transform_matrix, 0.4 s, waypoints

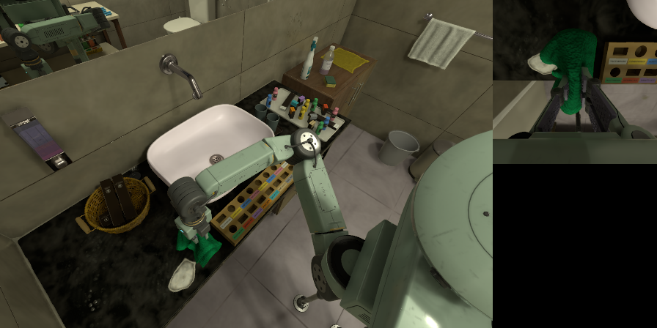R 611 132 162, 0 -1 -100, -8 -100 1, 16. Base. Camera 377 284 864, 32 -53 -78, -80 -59 7
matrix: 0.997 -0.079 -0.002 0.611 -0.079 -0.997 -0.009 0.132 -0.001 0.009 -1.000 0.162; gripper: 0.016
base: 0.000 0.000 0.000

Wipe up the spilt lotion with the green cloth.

matrix: 0.997 -0.081 0.001 0.611 -0.081 -0.997 -0.002 0.132 0.001 0.002 -1.000 0.075; gripper: 0.008
